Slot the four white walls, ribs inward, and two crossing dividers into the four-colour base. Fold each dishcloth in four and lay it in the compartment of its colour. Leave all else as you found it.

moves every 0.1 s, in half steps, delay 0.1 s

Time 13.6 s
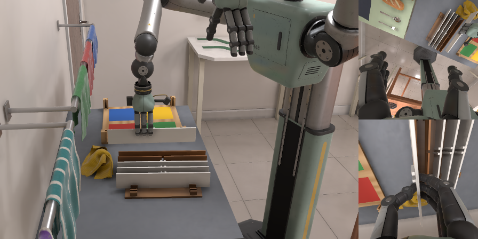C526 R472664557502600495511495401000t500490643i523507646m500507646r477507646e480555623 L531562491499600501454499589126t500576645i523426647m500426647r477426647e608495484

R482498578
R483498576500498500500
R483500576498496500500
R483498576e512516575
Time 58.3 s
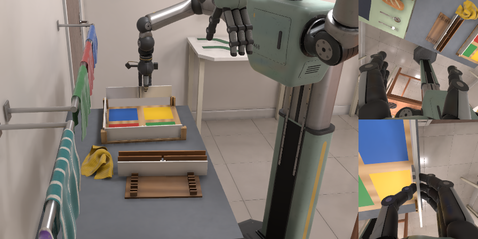C526 R464674685497599513483487598000t500490644i523507646m500507646r477507646e526575707 L531562491499600500454499589126t500576645i523426647m500426647r477426647e608494484

R502500500
R502500500
hold
R502500500
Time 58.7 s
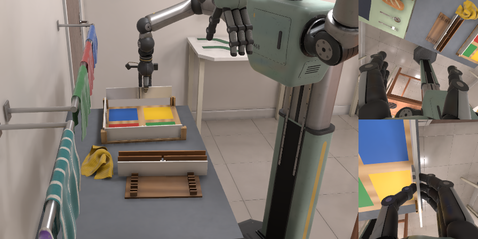C526 R464675685498599513483487598000t500490644i523507646m500507646r477507646e526575707 L531562491499600500454499589126t500576645i523426647m500426647r477426647e608494484

R502502500
hold
hold
R502498500
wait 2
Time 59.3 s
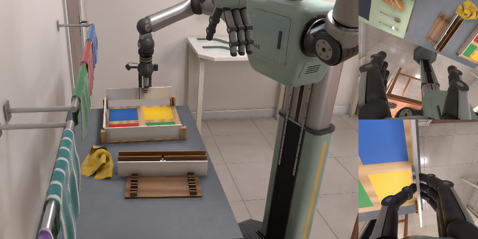C526 R464675686497599513483487598000t500490644i523507646m500507646r477507646e525575707 L531562491499600500454499589126t500576645i523426647m500426647r477426647e608494484

R504498499
R504502499
R504506499
R502508500
R502508500
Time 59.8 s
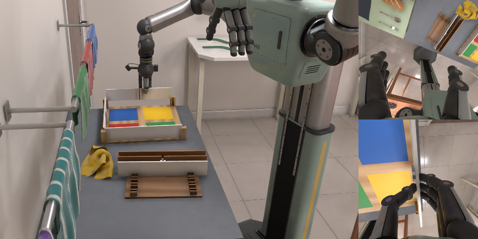C526 R464677686497599513483487598000t500490644i523507646m500507646r477507646e525575706 L531562491499600500454499589126t500576645i523426647m500426647r477426647e608494484

R504508499
R504508499
R502508500
R501508498
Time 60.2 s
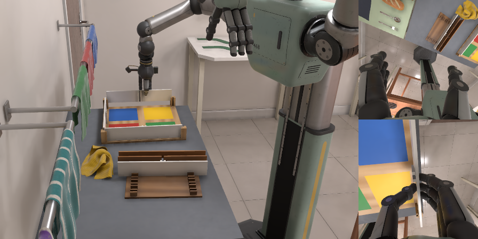C526 R464679686498599513484487598000t500490644i523507646m500507646r477507646e524575706 L531562491499600500454499589126t500576645i523426647m500426647r477426647e608494484

R501508498
R504508499
R502508500
R502508500
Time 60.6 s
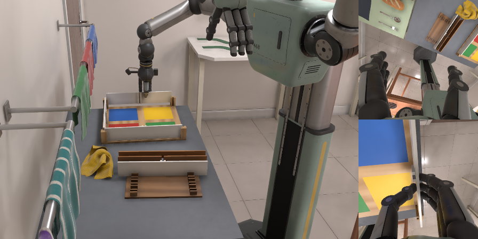C526 R464682685498599513483487598000t500490644i523507646m500507646r477507646e523575705 L531562491499600500454499589126t500576645i523426647m500426647r477426647e608494484

R504508501
R502508500
R502506500
R502504500
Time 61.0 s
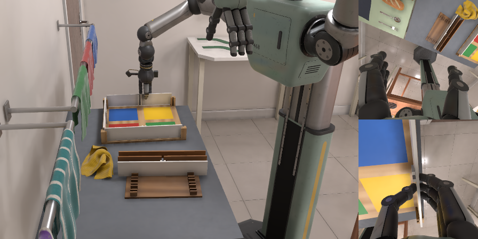C526 R464684686498599513484487598000t500490644i523507646m500507646r477507646e522575705 L531562491499600500454499589126t500576645i523426647m500426647r477426647e608494484

R504502499
R504502499
Rt500526485
R501500498
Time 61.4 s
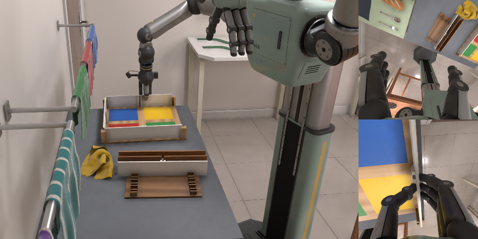C526 R464685686498599513484487598000t500490644i523507646m500507646r477507646e522575705 L531562491499600500454499589126t500576645i523426647m500426647r477426647e608494484

R501500498
R502500500
R502502500
hold
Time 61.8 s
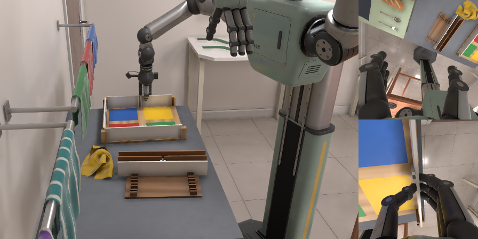C526 R464686686497599513484487598000t500490644i523507646m500507646r477507646e521575704 L531562491499600500454499589126t500576645i523426647m500426647r477426647e608494484

hold
hold
R502498500
hold
hold
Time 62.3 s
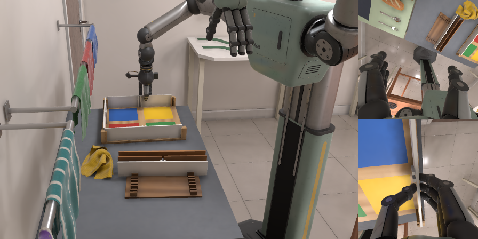C526 R464686686497599513483487598000t500490644i523507646m500507646r477507646e521575704 L531563491499600500454499589126t500576645i523426647m500426647r477426647e608494484

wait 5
Rt500519490i500486493m500487494r500487494
Rt500506498i500496499m500496499r500496499
Rt500499500i500501500m500501500r500501500
hold
Rt500500499i500501499m500501499r500501499
Rt500500499
Rt500497500i500503500m500503500r500503500
Rt500493500i500508500m500509500r500508500
Rt500492500m500508500
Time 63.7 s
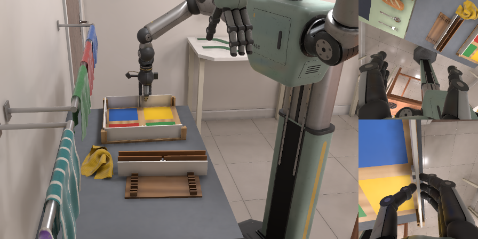C526 R464686686497599513484487598005t500487644i523510646m500510646r477510646e521575704 L531562491499600500454499589126t500576645i523426647m500426647r477426647e608494484

Rt500495500i500505500m500505500
Rt500499500
Rt500500501r500501501
hold
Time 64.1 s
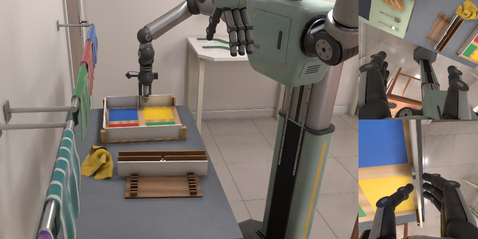C526 R464686686497599513484487598018t500481644i523517646m500517646r477517646e521575704 L531562491499600500454499589126t500576645i523426647m500426647r477426647e608494484

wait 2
R504486499
R504474499
R502458500
R503446497500502500500
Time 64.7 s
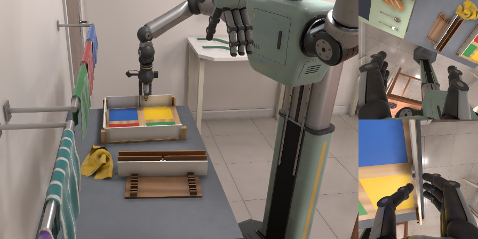C526 R464684686497599513484487598018t500481645i523517646m500517646r477517647e523575705 L531562491499600500454499589126t500576645i523426647m500426647r477426647e608494484

R505454476498514500500
R506468455499528502500
R505484443499534502500
R506494439496536501500
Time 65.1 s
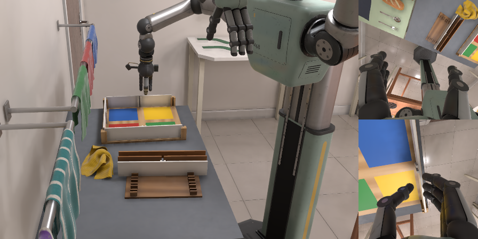C526 R465674681497599512494488599018t500481645i523517646m500517646r477517647e524574706 L531562491499600500454499589126t500576645i523426647m500426647r477426647e608494484

R506498441496538501500
R506496441496538501500
R506496441496536501500
R508496440496536501500
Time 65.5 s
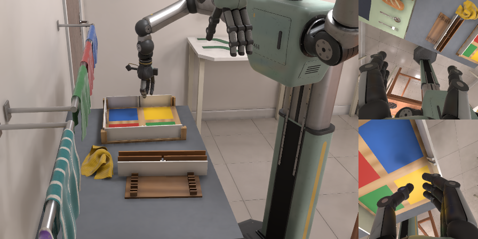C526 R465674669499599511519489598018t500481645i523517646m500517646r477517647e518573702 L531563491499600500454499589126t500576645i523426647m500426647r477426647e608494484

R508496438497538503500
R506498439497538503500
R506498441496538501500
R507496443496536501500
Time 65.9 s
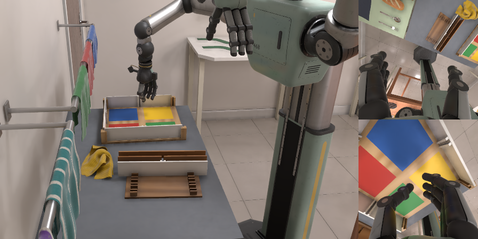C526 R467674654500600508549493587018t500481645i523517646m500517646r477517647e511572698 L531562491499600500454499589126t500576645i523426647m500426647r477426647e608494484

R506496441496538501500
R506496439496538501500
R506498439497538503500e466492471
R506498441497536503500
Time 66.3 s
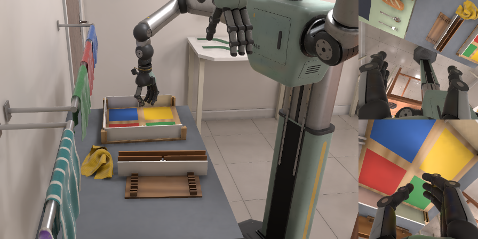C526 R468673642502600506572495570018t500481645i523517646m500517646r477517647e505572692 L531562491499600500454499589126t500576645i523426647m500426647r477426647e608494484

R507496443496536501500
R508496440496538501500
R508498440497538503500
R506498439497538503500
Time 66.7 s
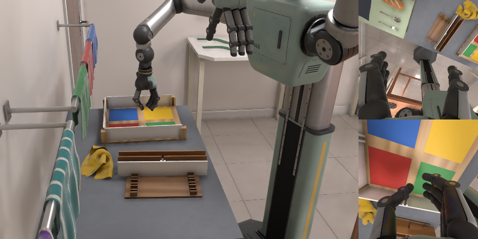C526 R469673630501600503587497550018t500481645i523517646m500517646r477517647e499571685 L531563491499600500454499589126t500576645i523426647m500426647r477426647e608494483

R508496438498538500500
R508496440498538500500e467496458
R509498442498536500500e471496457
R509498442498536500500e471500457
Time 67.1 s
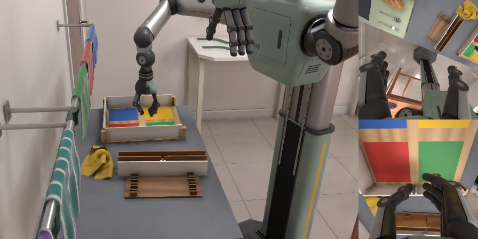C526 R470673615500600501598499519018t500481645i523517646m500517646r477517647e492571677 L531562491499600500454499589126t500576645i523426647m500426647r477426647e608494483

R510498440498538500500
R510498440498538500500
R512500440498538500500
R512500440500536500500
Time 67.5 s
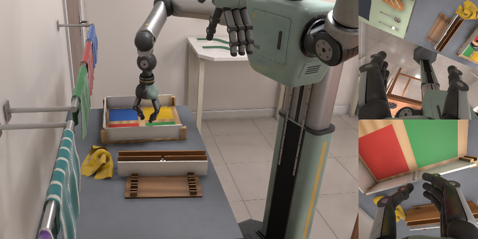C526 R472673602500600500600500490018t500481645i523517646m500517646r477517647e487571667 L531562491499600500454499589126t500576645i523426647m500426647r477426647e608494484

R512498438500538500500
R512498438500538500500
R512500440498538500500
R513500441500538500500
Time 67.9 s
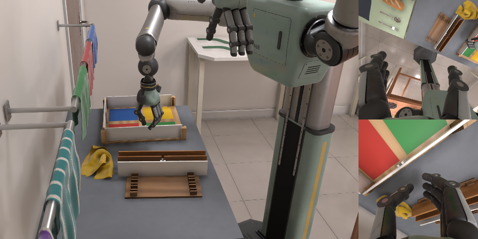C526 R474673590500600500594500466018t500481645i523517646m500517646r477517647e482573655 L531562491499600500454499589126t500576645i523426647m500426647r477426647e608494484

R512498440500538500500e485506438
R512498438500536500500e487498437
R512500440498536500500e490498439
R513500441498538500500e491500438
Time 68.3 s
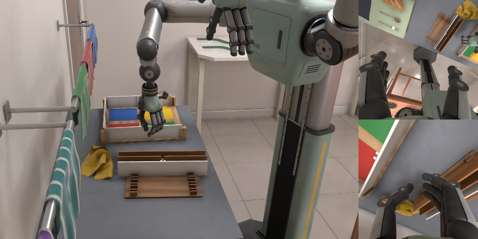C526 R477674575500600500578500438018t500481645i523517646m500517646r477517647e479574642 L531562491499600500454499589126t500576645i523426647m500426647r477426647e608494484

R512498440500538500500e495502435 L502498501
R512500440500538498500e497494435
R510500440498538500500e500490438
R510500440498538500500
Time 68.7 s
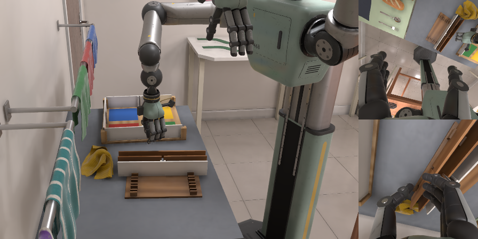C526 R479674562500600500557500418018t500481645i523517646m500517646r477517647e478573629 L531562491499600500454499589126t500576645i523426647m500426647r477426647e608494484

R513500441500536500500
R513500443500536500500
R513498441500536500500e509494436
R511500444500536500500e511490434
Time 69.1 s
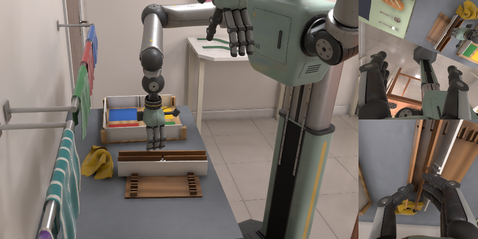C526 R481674550500600500535500406018t500481645i523517646m500517646r477517647e479575616 L531563491499600501454499589126t500576645i523426647m500426647r477426647e608494483

R509506451498532500500
R507514461498524500500
R504520481500512500500
R501524496500504500500
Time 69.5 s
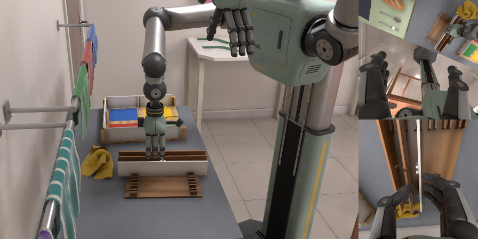C526 R483676537500600500509500400018t500481645i523517646m500517646r477517647e482575605 L531563491499600501454499589126t500576645i523426647m500426647r477426647e608494483

R500516502
hold
hold
hold
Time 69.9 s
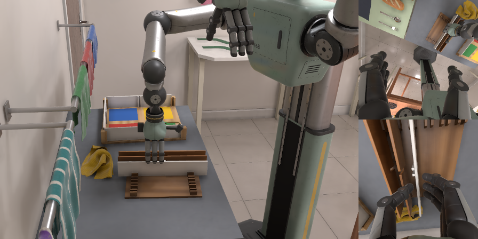C526 R483680537500600500507500400018t500481645i523517646m500517646r477517647e482578603 L531563491499600501454499589126t500576645i523426647m500426647r477426647e608494483

hold
hold
R501498504
R501500506
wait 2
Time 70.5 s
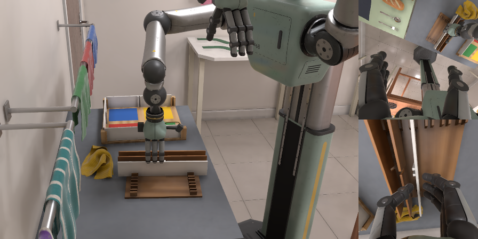C526 R483680537500600500507500400018t500481645i523517646m500517646r477517647e482578604 L531563491499600501454499589126t500576645i523426647m500426647r477426647e608494483

hold
R500504502
R500508502
R502512501
R502514501
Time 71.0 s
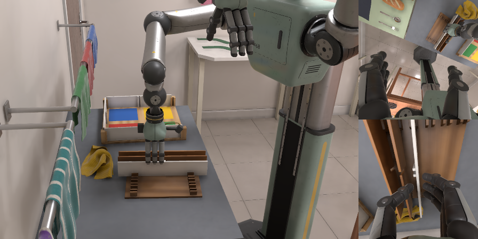C526 R483681537500600500507500400018t500481645i523517646m500517646r477517647e482578604 L531563491499600501454499589126t500576645i523426647m500426647r477426647e608494483

R500514502
R500514500
R500514502
R502512501
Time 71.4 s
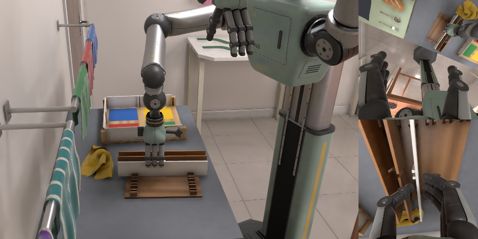C526 R483684537500600500507500400018t500481645i523517646m500517646r477517647e483580603 L531563491499600501454499589126t500576645i523426647m500426647r477426647e608494483

R502508501
R500504502
R500502502
hold
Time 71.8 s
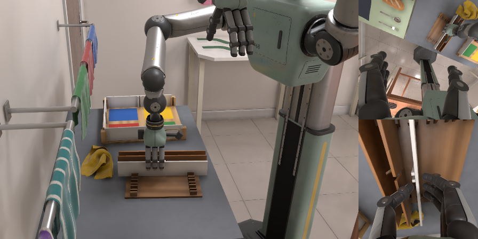C526 R483687537500600500507500400018t500481645i523517646m500517646r477517647e483582603 L531563491499600501454499589126t500576645i523426647m500426647r477426647e608494483

hold
Rt500502500i500499500m500499500r500497500
Rt500505500i500496500m500495500r500494500
Rt500505500
Rt500505500i500495500m500495500r500494500
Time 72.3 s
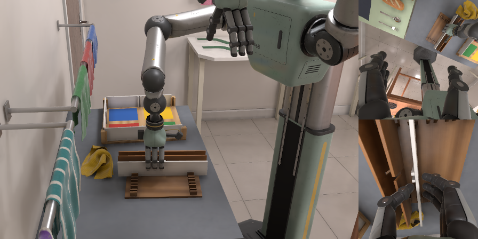C526 R483687537500600500507500400016t500483645i523516646m500516646r477515647e483582603 L531563491499600501454499589126t500576645i523426647m500426647r477426647e608494483

Rt500505500i500495500m500495500r500494500
Rt500505500i500495500m500495500r500494500
Rt500505500i500495500m500495500r500494499
Rt500500499i500495500m500495500r500499499
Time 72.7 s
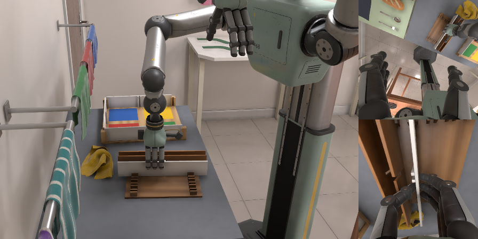C526 R483687537500600500507500400004t500488645i523510647m500510647r477509647e483582603 L531563491499600501454499589126t500576645i523426647m500426647r477426647e608494483

Rt500502499i500499500m500499500r500497499
Rt500514493i500495497m500494497r500492496
Rt500526486i500489494m500489494r500486494
Rt500533479i500484492m500483491r500481491
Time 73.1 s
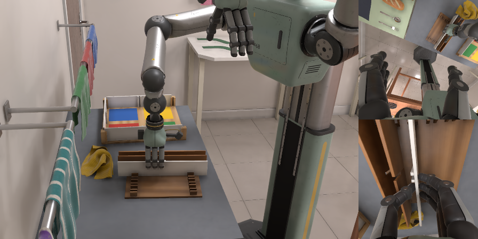C526 R483687537500600500507500400003t500487645i523508647m500508647r477508647e483582603 L531563491499600501454499589126t500576645i523426647m500426647r477426647e608494483

Rt500531480
Rt500530481
Ri500484492
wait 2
R500486502
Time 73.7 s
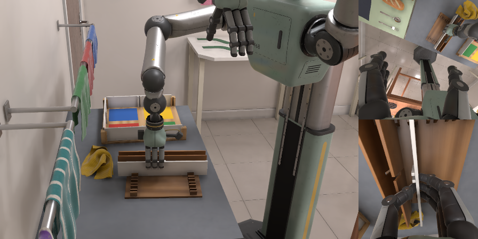C526 R483687537500600500507500400000t500490644i523508646m500508646r477508647e483582603 L531563491499600501454499589126t500576645i523426647m500426647r477426647e608494483

R500472502
R502458501
R503448503e495470505
R502434501e497450503
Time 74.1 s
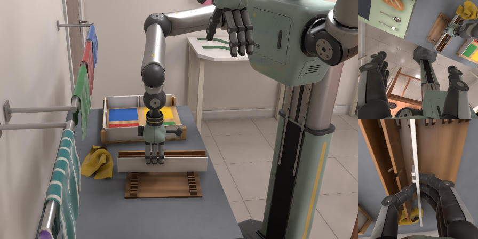C526 R483682537500600500507500400000t500490644i523508646m500508646r477507647e482579604 L531563491499600501454499589126t500576645i523426647m500426647r477426647e608494483

R503426505500498500500e495436505
R506436523500490500500e492442527
R512456549500480498500e489474550
R513472565500472498500
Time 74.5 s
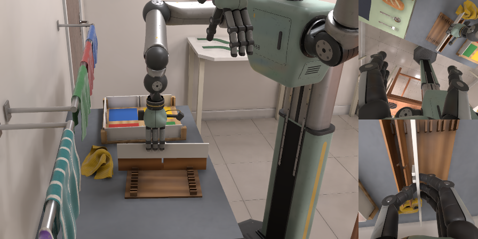C526 R484668539499600500510500401000t500490644i523508646m500508646r477507647e481568607 L531563491499600501454499589126t500576645i523426647m500426647r477426647e608495484

R514492575500468498500
R515502579499466496500
R517502580499464496500
R517500580500464498500
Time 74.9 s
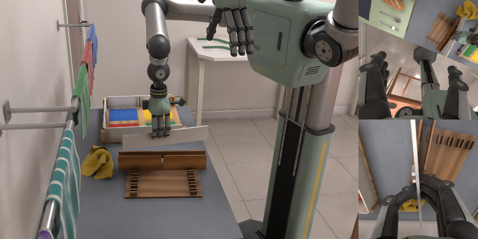C526 R486665554501600499533498406000t500490644i523508646m500508646r477507647e479565623 L531562491499600501454499589126t500576645i523426647m500426647r477426647e608495484

R517498578500466498500
R517500580500464498500
R517500580500464498500
R517500580500464498500e514492569
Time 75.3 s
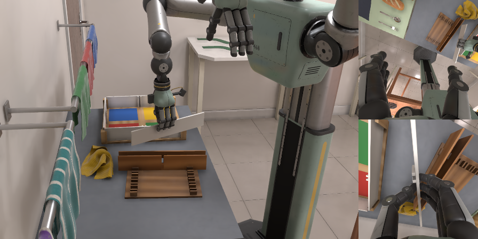C526 R490665572503600498558497418000t500490644i523508646m500508646r477507647e479565640 L531563491499600501454499589126t500576645i523426647m500426647r477426647e608495484

R516500576500466498500
R516500574500466498500
R516502576501466498500
R517500578500464498500
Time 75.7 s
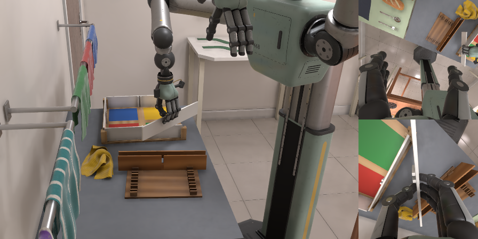C526 R493666589505600499577495437000t500490644i523508646m500508646r477507647e483564657 L531563491499600501454499589126t500576645i523426647m500426647r477426647e608494483

R517500580500464498500
R517500580500464498500
R517500578500464498500
R517500578500464498500
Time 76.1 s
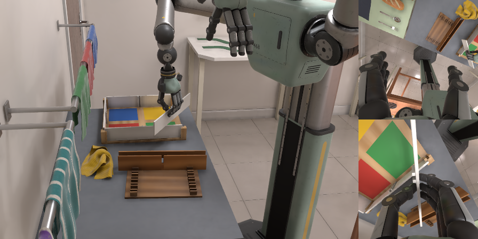C526 R496666606507600499591493460000t500490644i523508646m500508646r477507647e491565674 L531563491499600501454499589126t500576645i523426647m500426647r477426647e608494483

R517500578501464498500
R517500578501464498500t500529482m500482491
R518498574500466498500
R518498576500466498500
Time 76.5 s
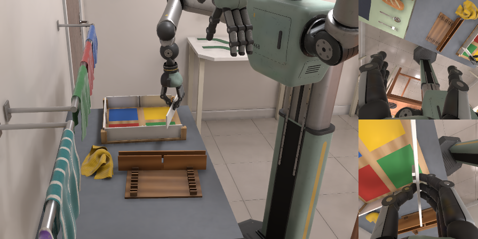C526 R499666624509600501599491486000t500490644i523508646m500508646r477507647e503568690 L531563491499600501454499589126t500576645i523426647m500426647r477426647e608494483

R518500574500466500500
R519506561500472500500
R519510545500480500500
R519512526502488500500
